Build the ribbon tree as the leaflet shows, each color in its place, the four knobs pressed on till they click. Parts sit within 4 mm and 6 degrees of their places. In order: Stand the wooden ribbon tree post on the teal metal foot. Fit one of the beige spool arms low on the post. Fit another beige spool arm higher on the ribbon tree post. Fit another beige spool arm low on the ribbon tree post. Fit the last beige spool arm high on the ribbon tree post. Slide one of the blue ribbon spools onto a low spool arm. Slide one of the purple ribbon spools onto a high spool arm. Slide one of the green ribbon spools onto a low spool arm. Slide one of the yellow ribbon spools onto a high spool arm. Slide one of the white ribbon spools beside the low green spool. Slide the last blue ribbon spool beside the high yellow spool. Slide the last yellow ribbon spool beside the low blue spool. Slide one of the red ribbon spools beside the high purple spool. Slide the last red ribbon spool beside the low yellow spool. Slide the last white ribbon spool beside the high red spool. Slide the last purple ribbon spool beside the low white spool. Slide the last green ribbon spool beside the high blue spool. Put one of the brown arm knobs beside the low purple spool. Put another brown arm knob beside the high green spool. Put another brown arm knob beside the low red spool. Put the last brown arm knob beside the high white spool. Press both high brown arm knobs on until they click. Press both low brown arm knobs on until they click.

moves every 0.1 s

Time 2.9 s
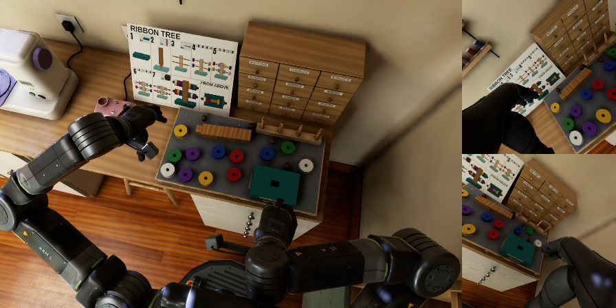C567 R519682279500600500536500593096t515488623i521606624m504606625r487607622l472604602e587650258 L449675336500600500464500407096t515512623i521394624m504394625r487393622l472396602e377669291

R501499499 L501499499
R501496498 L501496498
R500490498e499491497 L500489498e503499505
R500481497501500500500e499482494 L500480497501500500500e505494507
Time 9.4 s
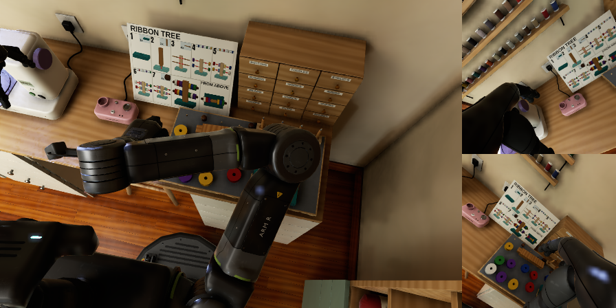C567 R453655317500600500518500598096t515488623i524605624m506606625r490539570l478538562e524626304 L373649359500600500482500402096t515512623i524395624m506394625r490460566l478461560e318654310

R504502503t500505501i500492501m500495500r500501496l501501498
R510506511500500502500t500510501i500486501m500489500r500501496e516503493
R517515521501500503500t500511501i500486501m500488500e527504486
R522527529501500504500t500513500i500489500m500488500l500500499e535503479
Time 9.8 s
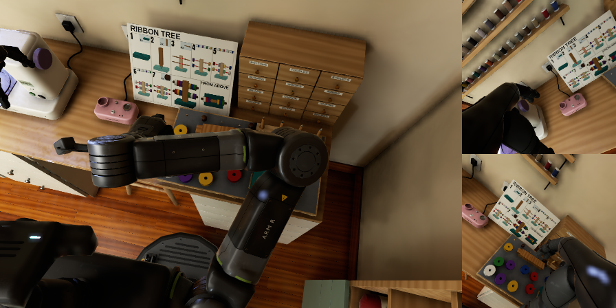C567 R456658321498600500518500598083t515497624i524592626m506597625r490540566l479539560e530627301 L373649359500600500482500402096t515512623i524395624m506394625r490460566l478461560e318654310

R525537533501499504500t500512500i500489500m500488500e535512481
R526541535501499505500t500512500i500496500m500488500e532525487
R526543536501499505500t500506500i500496500m500495500e528535492
R525544536501500504500t500501500i500500499e524542496
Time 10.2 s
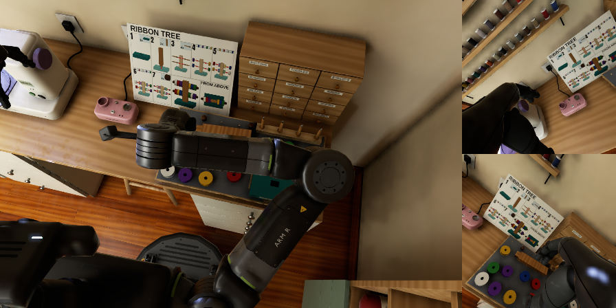C567 R465673334492600500517501599059t515510624i524584626m506583625r490540566l479539560e542635296 L373648359500600500482500402096t515512623i524395624m506394625r490460566l478461560e318654310

R526545536501500504500t500509499i499494499m500496499r500500499l500500499
R526546535502500504500t500501500i500499500m500498500r500501500l500499500
R526546534502500504500t500507500i500496501m500496500r500500499l500500499
R525546534502500504500t500498500i500501500m500500501r500500501l500500501
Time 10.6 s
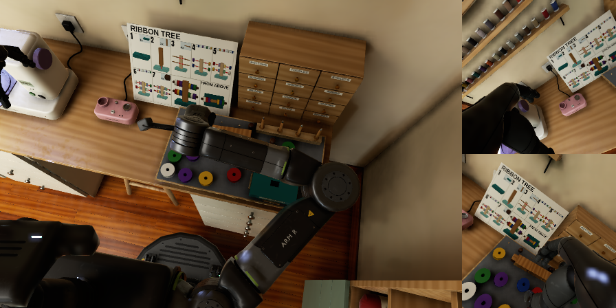C567 R474690348487599502516501599052t515514624i524581625m506581625r490540566l479539559e550650293 L373649360500600500482500402096t515512623i524395624m506394625r490460566l478461560e317654310

R525546534501500504500
R524546534501500504500t500497500m500501500
R524547534501500503500i500501500e506526494
R523548533502500503500e503524496
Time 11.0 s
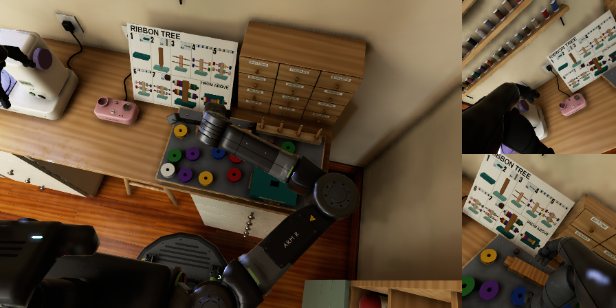C567 R483708361483598502516501599054t515513624i523581625m506581625r490540567l478539560e553661290 L373649360500600500482500402096t515512623i524395624m506394625r490460566l478461560e317654310

R523548532502500504500e500523498
R522550530
R520550528501500503500
R516550523501500503500
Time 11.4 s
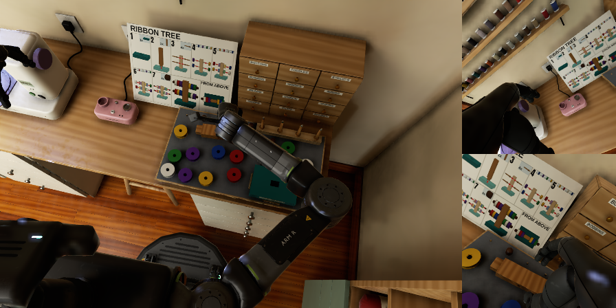C567 R491727373479598503516501599054t515512624i523582625m506582625r490540567l478539560e552670290 L373649360500600500482500402096t515512623i524395624m506394625r490460566l478461560e317654310

R512545518
R507536510
R503525504e495510503
R501512501
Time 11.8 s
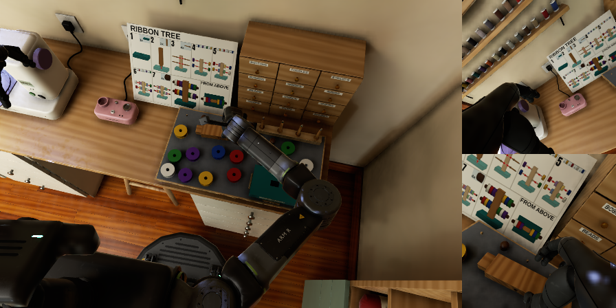C567 R494742378477597503515501599054t515512624i523582625m506582625r490540567l478539560e550678291 L373649360500600500482500402096t515512623i524395624m506394625r490460566l478461560e317654310

hold
hold
R500499499
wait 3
R501498498
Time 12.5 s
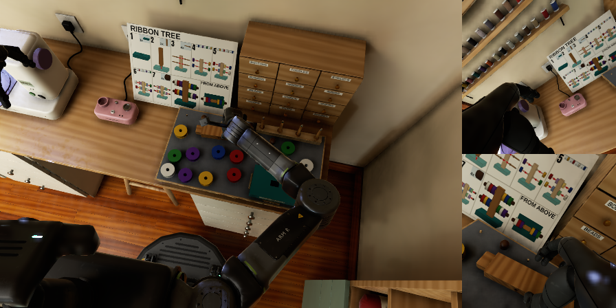C567 R494743378477597503516500599054t515512624i523582625m506582625r490540567l478539560e550678292 L373649360500600500482500402096t515512623i524395624m506394625r490460566l478461560e318654310

hold
hold
hold
R500509499
R499519499
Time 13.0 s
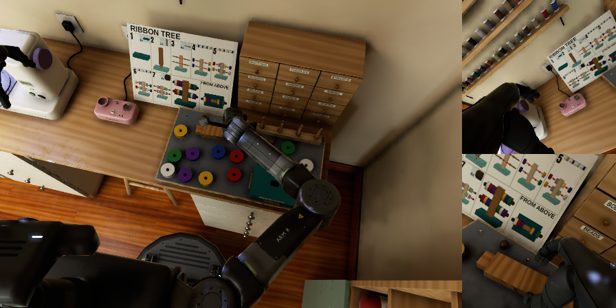C567 R494743378477597504516500599054t515512624i523582625m506582625r490540567l478539560e550678291 L373649360500600500482500402096t515512623i524395624m506394625r490460566l478461560e318654310

R499525499
R500521499
R500513499
hold
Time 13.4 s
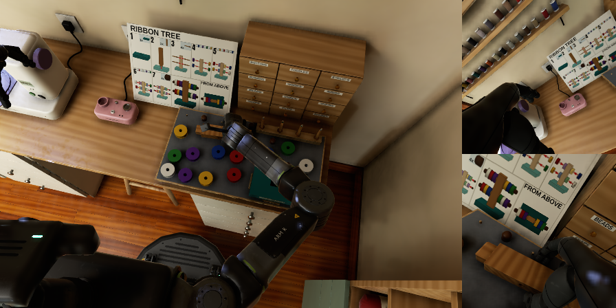C567 R494752378477597503516500599054t515512624i523582625m506582625r490540567l478539560e548682292 L373649360500600500482500402096t515512623i524395624m506394625r490460566l478461560e318654310

hold
hold
Rt500505500i500495500m500495500
hold
Rt500505500i500495500m500495500
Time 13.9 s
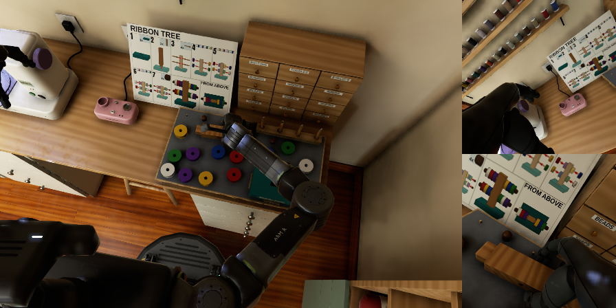C567 R494752378477597503516500599047t515515624i523578625m506578625r490540567l478539560e548683292 L373649360500600500482500402096t515512623i524395624m506394625r490460566l478461560e318654310

Rt500504500i500495500m500495500
Rt500504500m500495500
Rt500499500i500496500m500495500
Rt500506499m500497499r500500499l501500499
Rt502525494i499489498m500489496r500500497l501500497
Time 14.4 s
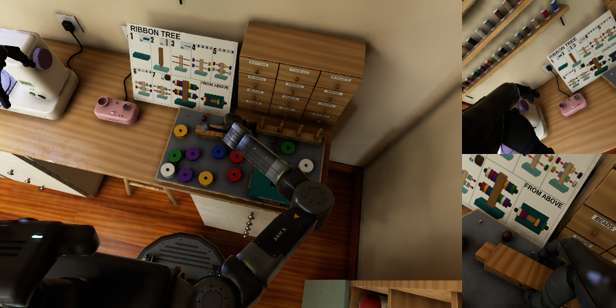C567 R494752378477597503516500599041t515517624i523573625m506573626r490540567l479539560e548683292 L373649360500600500482500402096t515512623i524395624m506394625r490460566l478461560e318654310

Rt504541486i498482495m500482493
Rt505545483i498479494m499479492r500500497l501500497
R501493499t505545482i498477493m499477491r500500497l501500497
R501482499r500500497
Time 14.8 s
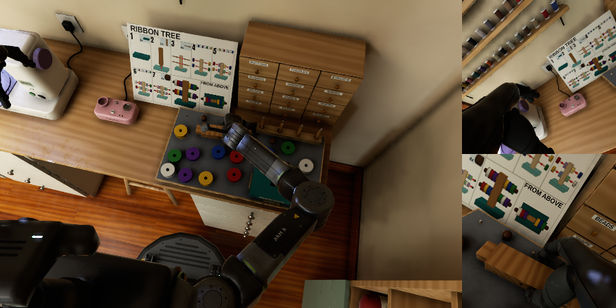C567 R494752378477597503516500599037t515520624i523573625m506573625r490540563l479539556e548682292 L373649360500600500482500402096t515512623i524395624m506394625r490460566l478461560e318654310

R501476499502499500500r500500497l500500498
R501479498505496499500i498477493r500500497l500500498
R502485496509493498500
R505489494512490497500r500501497l500501498
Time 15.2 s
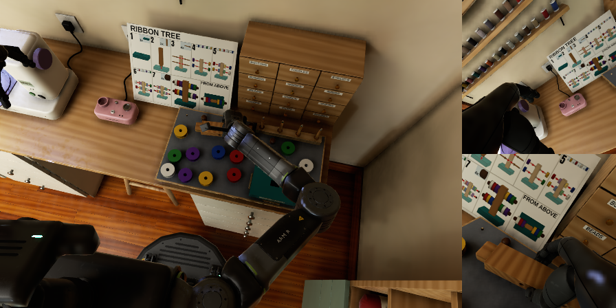C567 R495745378478597508511494599037t515520624i524573625m506573625r490540559l479539554e551680289 L373649360500600500482500402096t515512623i524395624m506394625r490460566l478461560e317654310

R507490490515488496500e516500480
R510490488516488495500
R511489486517488494500r500501499l500501499
R512488485517489493500
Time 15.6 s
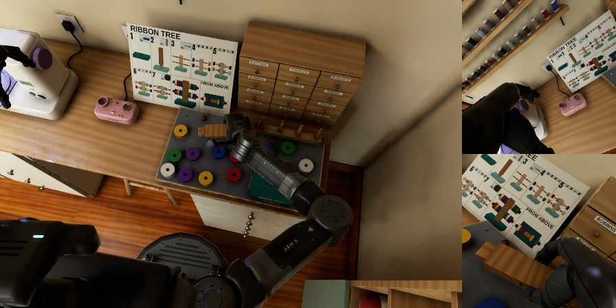C567 R498741375482595525495474596037t515520624i524572625m506573625r490541557l479540552e557681281 L373649360500600500482500402096t515512623i524395624m506394625r490460566l478461560e318654310

R513488484517490491500
R514488483516491490500r499501499l500501499
R514488482516491490500
R515488482516491489500
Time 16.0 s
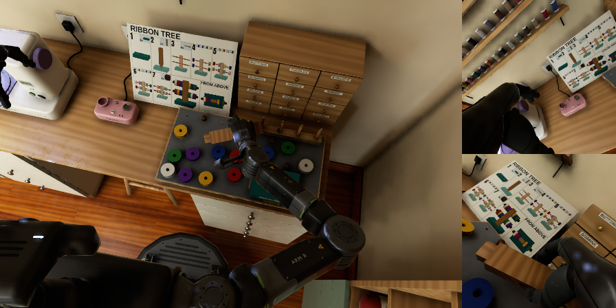C567 R503737369490590543478456587037t515520624i524572625m506572625r490542556l478542551e563683269 L373649360500600500482500402096t515512623i524395624m506394625r490460566l478461560e318654310

R515487481516492488500
R515487480516492487500
R515487479515493486500
R515488480514493486500
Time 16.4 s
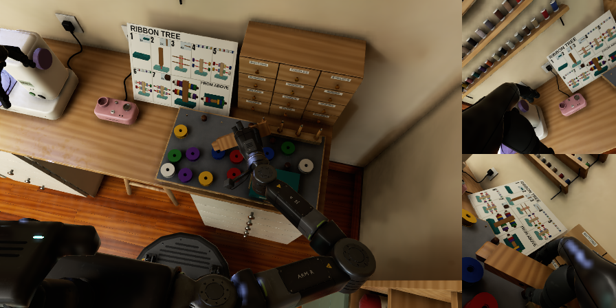C567 R509732363499580560461444573037t515520624i524572625m506572625r490542556l478542551e566685256 L373649359500600500482500402096t515512623i524395624m506394625r490460566l478461560e318654310

R515487480514494485500
R516488479514494484500
R515488479513494483500
R515489479512494483500
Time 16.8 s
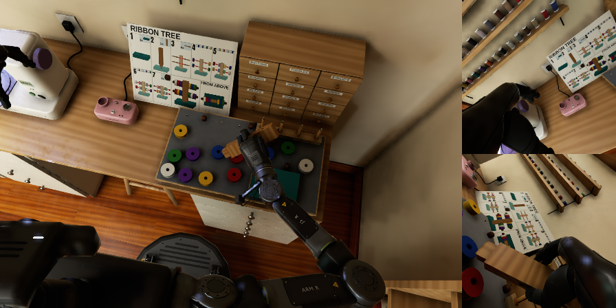C567 R516727355509567574444442559037t516520624i524572625m506572625r490542556l478542551e568684245 L373648359500600500482500402096t515512623i524395624m506394625r490460566l478461560e318654310

R515488480511494483500e505484477
R515489479510494482500
R514489479510494481500
R514491479509494481500
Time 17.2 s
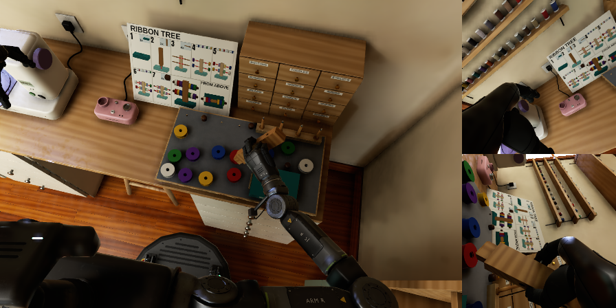C567 R522722347517553583426450546037t516520624i524572625m506572625r490542556l478542551e570677236 L373648359500600500482500402096t515512623i524395624m506394625r490460566l478461560e317654310

R514490480508495481500
R514491480507495481500
R514491479507494480500
R514493479506494480500
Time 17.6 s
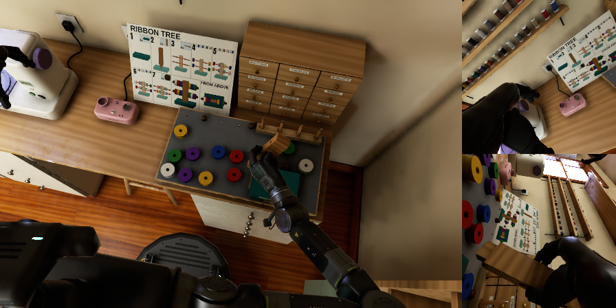C567 R527719340522539589413467536037t516520624i524572625m506572625r490542556l478542551e571667229 L373648359500600500482500402096t515512623i524395624m506394625r490460566l478461560e317654310

R514493479505494480500
R514494480505494480500
R513496479504494481500
R513499479503494483500
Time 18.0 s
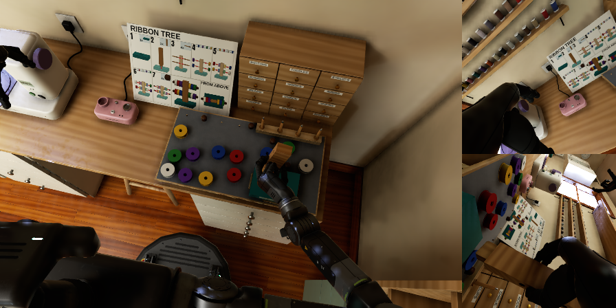C567 R533716332523527593404489527037t516520624i524572625m506572625r490542556l478542551e571657224 L373648359500600500482500402096t515512623i524395624m506394625r490460566l478461560e317654310

R512504480501496488500
R510511484501498494500
R507513489
hold
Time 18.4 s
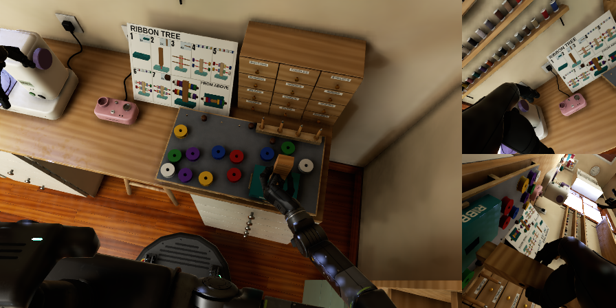C567 R537719325522523595403499523037t516520624i524572625m506572625r490542556l478542551e570652223 L373648359500600500482500402096t515512623i524395624m506394625r490460566l478461560e317654310

hold
hold
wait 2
R499499501
hold
